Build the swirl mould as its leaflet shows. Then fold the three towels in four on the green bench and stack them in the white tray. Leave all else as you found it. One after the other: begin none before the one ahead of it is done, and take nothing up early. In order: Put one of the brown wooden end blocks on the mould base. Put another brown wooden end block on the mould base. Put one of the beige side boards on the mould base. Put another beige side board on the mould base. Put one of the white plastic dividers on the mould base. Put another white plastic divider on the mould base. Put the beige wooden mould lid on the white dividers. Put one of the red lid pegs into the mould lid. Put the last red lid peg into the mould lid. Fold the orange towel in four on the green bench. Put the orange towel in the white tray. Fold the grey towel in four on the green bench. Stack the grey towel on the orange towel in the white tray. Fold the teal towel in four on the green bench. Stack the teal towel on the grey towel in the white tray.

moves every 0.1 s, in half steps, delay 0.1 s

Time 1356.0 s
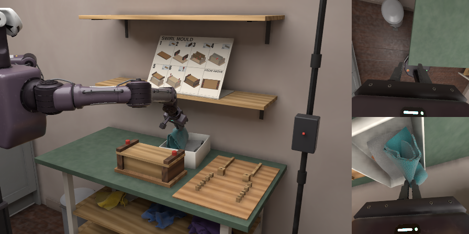C517 R504643650521576562417481552008e464570537 L321632671512599494587486453039e248554639

R506506496499500502500
R503502497
hold
hold
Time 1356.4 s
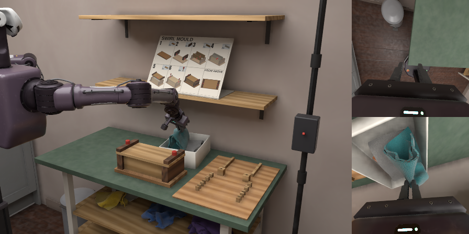C517 R505645649520576561417480552008e464571538 L321632671512599494587486453039e248554639

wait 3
R496494498
R495488498
R493482497502502501500
R490480498
R487482501502500501500
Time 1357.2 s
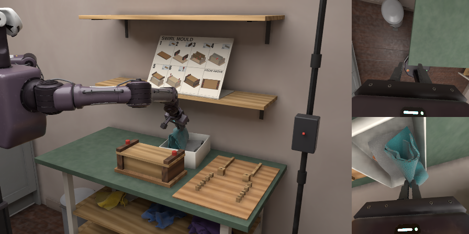C517 R504643649520576562417480552008e464570537 L321632671512599494587486453039e248554639

R481486503503500499500
R478492506503500499500
R480496506502500501500
R478500506
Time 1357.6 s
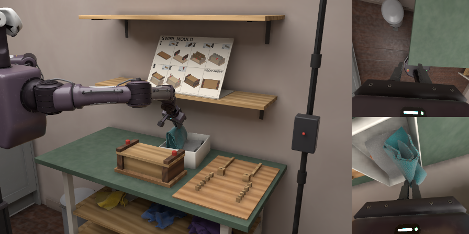C517 R502641650521575563417479552008e465570536 L321632671512599494587486453039e248554639

R478500506
R482504505
R488508503499500502500
R495512502497500501500
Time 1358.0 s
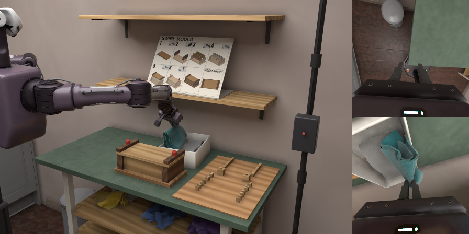C517 R497641652520575563417479552008e465570537 L321632671512599494587486453039e248554639

R502516501497500501500
R507516499
R512512497499498502500
R516508494
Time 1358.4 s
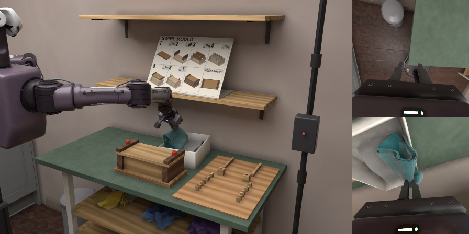C517 R497645653520576561417479552008e464571539 L321632671512599494587486453039e248554639

R517504492499500502500
R515500491
R514498493
R510498493
